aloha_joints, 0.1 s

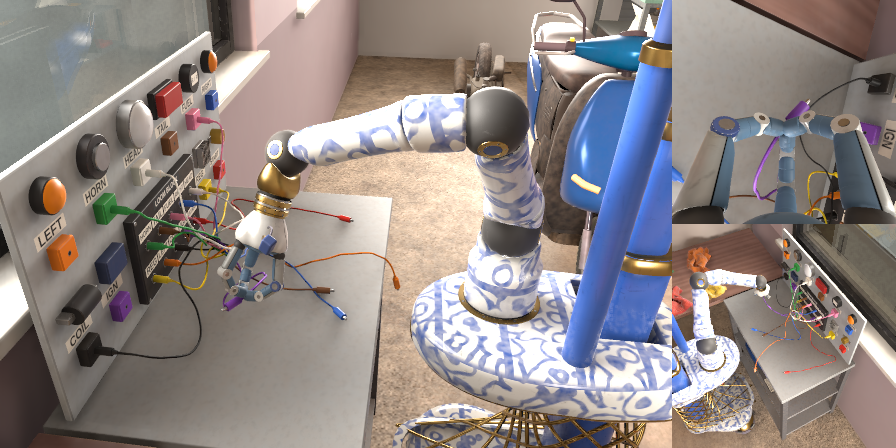R joints -74 35 -77 108 69 64 -15, 516 224 136, 25 42 -88, 95 -28 13, 0, tips 0 -7 133, 8 2 129, -3 6 134. Torso joints 420. Base. Camera 264 972 742, 11 -85 -51, -99 -13 1
[-1.293, 0.617, -1.344, 1.882, 1.202, 1.116, -0.254, 0.00, 0.000, -0.007, 0.133, 0.008, 0.002, 0.129, -0.003, 0.006, 0.134, 0.420, 0.000, 0.000, 0.000]

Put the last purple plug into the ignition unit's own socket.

[-1.282, 0.700, -1.349, 1.897, 1.346, 1.029, -0.062, 0.00, 0.000, 0.005, 0.124, -0.004, -0.002, 0.121, 0.013, -0.007, 0.117, 0.420, 0.000, 0.000, 0.000]
